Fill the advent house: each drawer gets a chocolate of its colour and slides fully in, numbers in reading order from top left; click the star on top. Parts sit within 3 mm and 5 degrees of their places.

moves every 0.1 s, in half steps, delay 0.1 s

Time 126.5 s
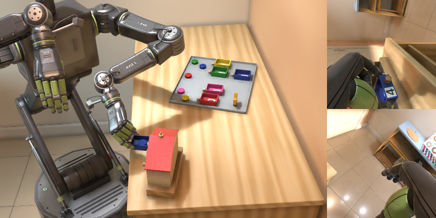C538 R423662476500600500529501404096t515488623i521606624m504606625r487607622l472604602e343635485 L465731503564576487519500598028t515484624i515425625m507456563r490458556l478458551e501675575

hold
L503500499500498500500
L506504499500496500500
L510502500
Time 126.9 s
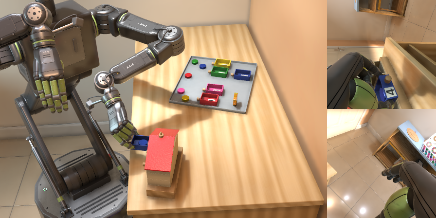C538 R423662476500600500529500404096t515488623i521606624m504606625r487607622l472604602e343635485 L466731502564576488518500598028t515484624i515425625m507456563r490458556l478458551e501675575

L513498499
L514498500
L514498500
L509498501
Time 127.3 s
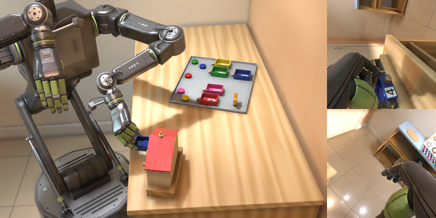C538 R423662477500600500529500404096t515488623i521606624m504606625r487607622l472604602e343635485 L469732502564576489517500598028t515484624i515425625m507456563r490458556l478458551e502675576

hold
hold
L518498498
L535498495
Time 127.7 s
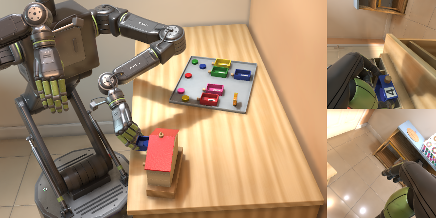C538 R423662476500600500529500404096t515488623i521606624m504606625r487607622l472604602e343635485 L471732501564576488518500598028t515484624i515425625m507456563r490458556l478458551e502675577

L538498494
L528498498t501481497i502517497m500499500r500499500
L514498500t501494499i501506499m500499500
L503498502500500500500t500501500i500499500m500501500r500501500
